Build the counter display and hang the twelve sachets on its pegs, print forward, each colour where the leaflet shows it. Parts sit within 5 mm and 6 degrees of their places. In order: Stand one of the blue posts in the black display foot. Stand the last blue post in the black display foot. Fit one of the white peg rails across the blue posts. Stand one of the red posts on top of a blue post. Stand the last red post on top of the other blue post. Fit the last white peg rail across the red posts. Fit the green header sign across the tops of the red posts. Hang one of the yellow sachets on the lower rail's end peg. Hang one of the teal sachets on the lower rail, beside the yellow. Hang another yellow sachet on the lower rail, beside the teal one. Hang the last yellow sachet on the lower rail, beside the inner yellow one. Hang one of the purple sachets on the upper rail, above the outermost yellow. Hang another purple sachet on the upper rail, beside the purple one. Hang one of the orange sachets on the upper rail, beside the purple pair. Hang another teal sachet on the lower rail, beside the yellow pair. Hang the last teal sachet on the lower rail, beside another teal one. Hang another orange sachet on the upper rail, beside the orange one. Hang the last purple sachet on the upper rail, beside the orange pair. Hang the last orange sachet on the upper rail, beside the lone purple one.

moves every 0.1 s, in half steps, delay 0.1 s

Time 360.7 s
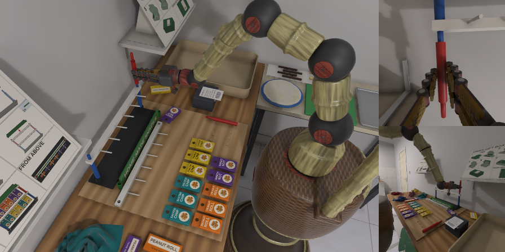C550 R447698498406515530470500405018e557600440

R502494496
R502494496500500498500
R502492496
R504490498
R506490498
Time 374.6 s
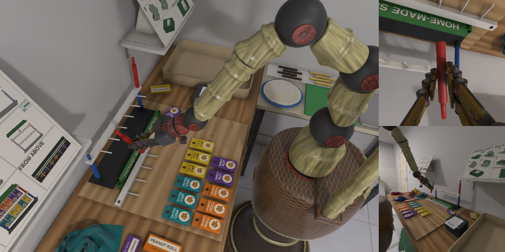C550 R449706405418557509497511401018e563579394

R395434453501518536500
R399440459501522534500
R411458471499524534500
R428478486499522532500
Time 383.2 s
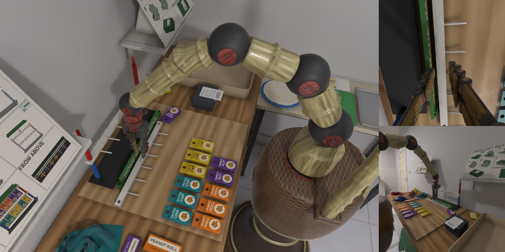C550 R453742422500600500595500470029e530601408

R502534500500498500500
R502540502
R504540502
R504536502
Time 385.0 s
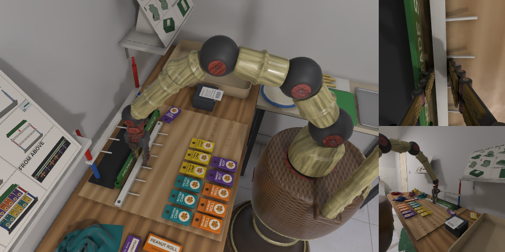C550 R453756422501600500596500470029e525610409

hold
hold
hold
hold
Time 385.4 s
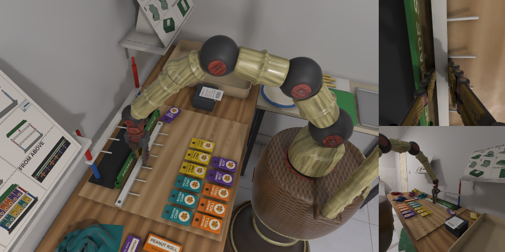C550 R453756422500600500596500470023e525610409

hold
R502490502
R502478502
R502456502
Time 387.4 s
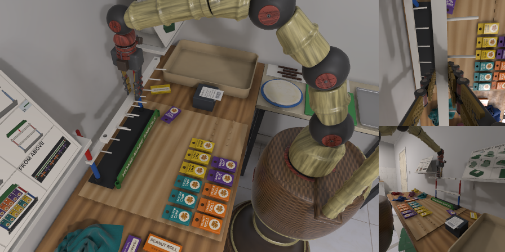C550 R450669440501600500595500470023e546579412

R405492535
R421504528
R443508522
R464512513
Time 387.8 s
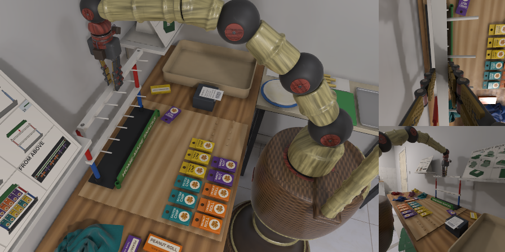C550 R432668447502600500595498470023e532594417

R480512509
R490512504
hold
hold
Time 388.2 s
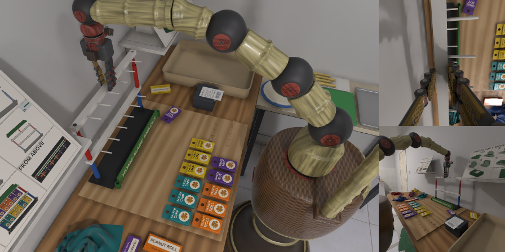C550 R427671448501600500595499470023e529598418

hold
hold
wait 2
R506498500
hold
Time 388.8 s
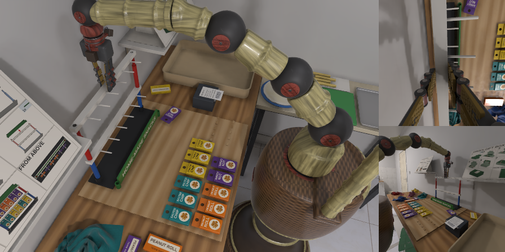C550 R427671448501600500595500470023e529598418

R506496500
hold
hold
hold
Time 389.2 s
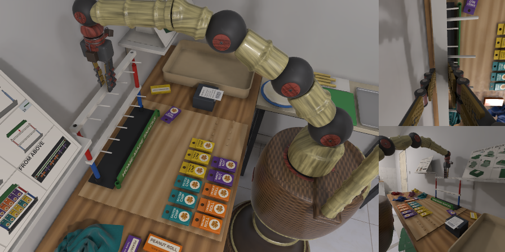C550 R427671448501600500595500470023e529598417

R504498500
R504500500
R504500500
R504502500
R504502502
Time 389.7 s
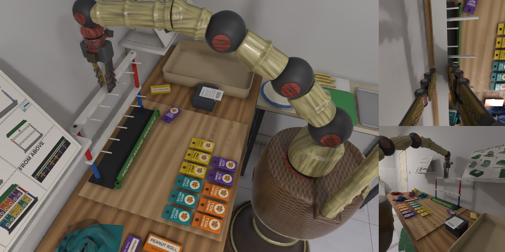C550 R427672448501600500595500470023e529598417

R506502502
R504500502
R504500500
R504500500
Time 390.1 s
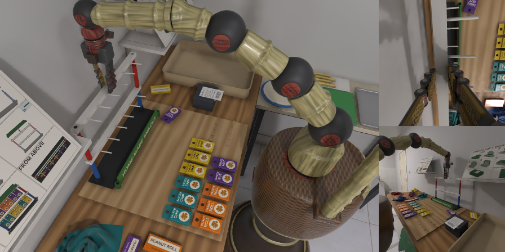C550 R427673448501600500595499470023e529598417

hold
hold
hold
R504504502
R504512502
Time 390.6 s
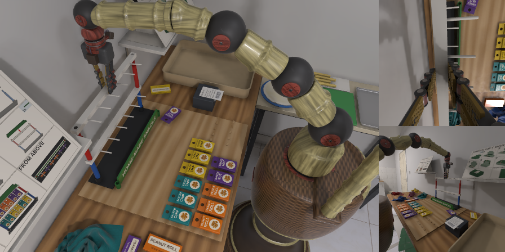C550 R427674448500600500595500470023e529598417

R504522502
R504526500
R504526500
R504524500
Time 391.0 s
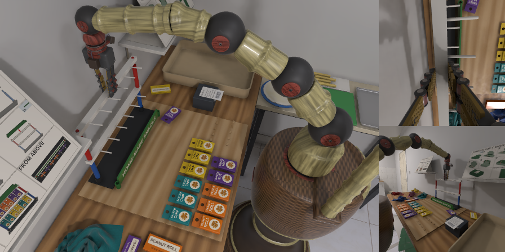C550 R427680448501600500595499470023e528599417

R504516500
R504510500
R504502502
hold
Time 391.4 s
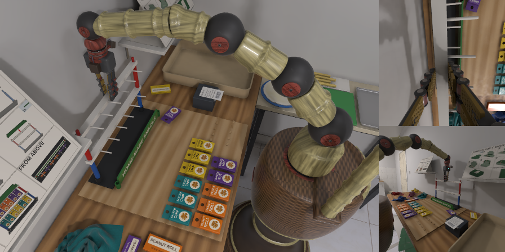C550 R427683448501600500595499470023e528599418

hold
hold
R502498500500500500510
R504498500500500500508
hold
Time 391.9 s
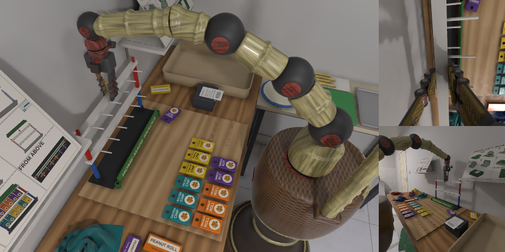C550 R427683448501600500595500470023e528599418

R504498502
hold
hold
R504494502
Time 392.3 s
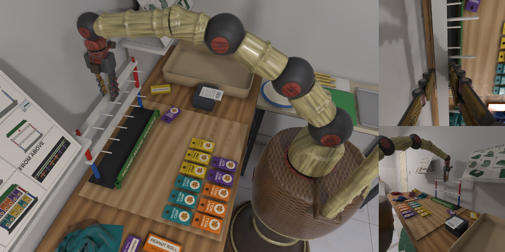C550 R427683448501600500595499470031e528600418

R504484500
R506472500
R510456498
R520450495
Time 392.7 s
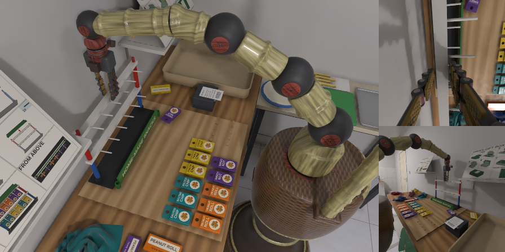C550 R428680448501600500595500470031e529598417

R544458489
R569472480
R595480471
R605480469
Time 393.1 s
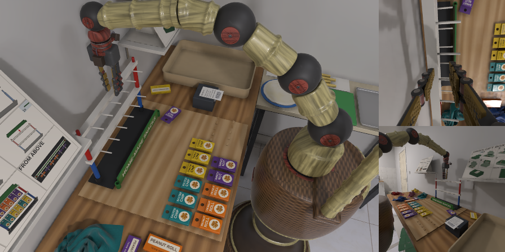C550 R437673445500600500595500470031e540585414

R599486471
R581498478
R556516482
R536536487
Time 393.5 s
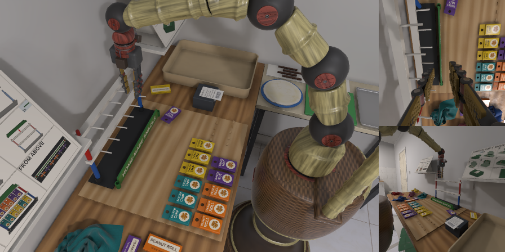C550 R455672439500600501595501470031e554574410

R520566489
R508594492
R498618492
R492632492
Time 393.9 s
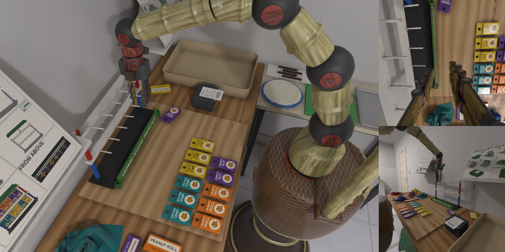C550 R458687437501600500595499470031e550578410

R490638492
R490636494
R490624494
R492610494
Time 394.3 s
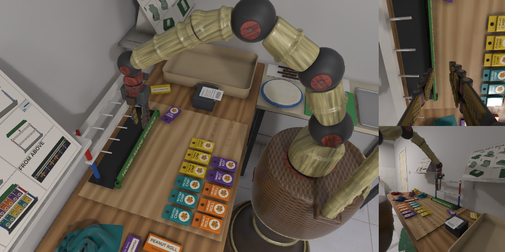C550 R455715435502600500595499470031e539590412

R492588496
R494568498
R496544498
R500526498
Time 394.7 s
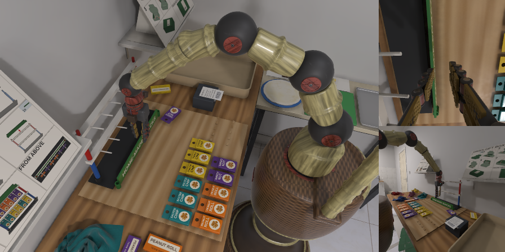C550 R454731434501600500595499470031e534597413

R502510500
hold
hold
hold
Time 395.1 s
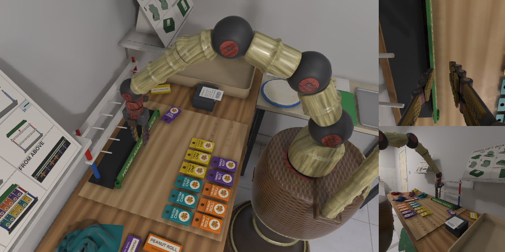C550 R453735434501600500595499470031e533599413

hold
R496502508500502500497
R492510516
R487524530
R481534539500502502500
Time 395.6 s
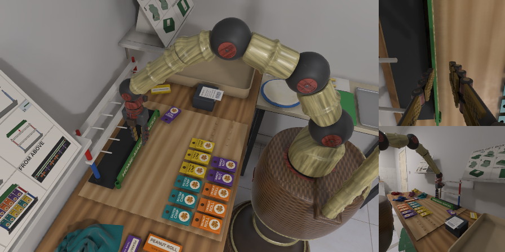C550 R452737436501600500595499469029e532601414

R485542532
R495542518
R502532504
R502518500
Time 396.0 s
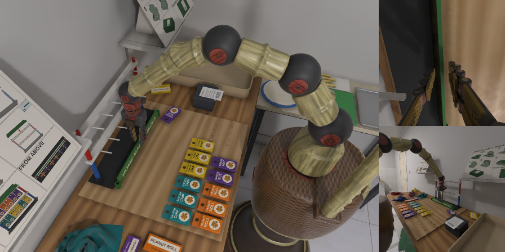C550 R449747441501600500595499469028e527609418

hold
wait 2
R504498502500500500472
hold
hold
